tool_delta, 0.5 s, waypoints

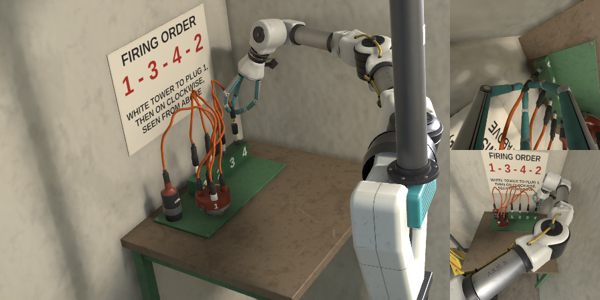R -95 938 1964, -45 87 22, 1 25 -97, 12, tips 0 -10 199, 13 7 199, -10 7 199. Base. Camera 1125, -6 48 87, 99 13 0

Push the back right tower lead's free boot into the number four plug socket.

R504503505500494502488t500506498i489496496m508494497 B500500500
